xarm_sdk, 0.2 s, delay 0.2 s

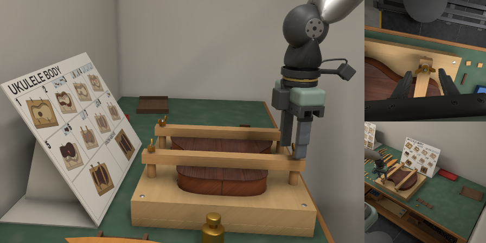R 382 65 136, 0 0 -100, -26 97 0, 52. Base. Camera 543 750 398, 7 -95 -31, -100 -8 1
arm.set_servo_cartesian([381.7, 65.1, 136.1, 179.9, -0.2, -164.9])
arm.set_gripper_position(399)
base.move(0.0, 0.0, 0.0)

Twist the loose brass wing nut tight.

arm.set_servo_cartesian([400.5, 43.0, 139.3, 180.4, -0.2, -164.9])
